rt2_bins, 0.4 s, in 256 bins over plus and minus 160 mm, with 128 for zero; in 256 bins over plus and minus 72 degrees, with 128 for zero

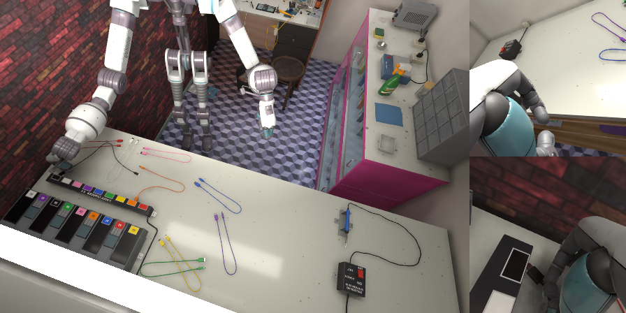R 786 -491 12, 10 -4 -99, -37 -93 0, 0, tips 24 49 133, 28 65 135, 9 54 90. L 621 482 201, 0 1 -100, -94 -34 -1, 2, tips 24 -42 133, 27 -75 135, 9 -54 93. Base. Camera 1285 329 1102, -50 2 -86, -4 100 5

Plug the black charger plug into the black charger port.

0 135 126 127 128 128 128 255 128 127 128 127 129 128 128 128 125 128 128 128 128 128 128 250 128 128 128 128 128 128 128 128 128 128 128 128
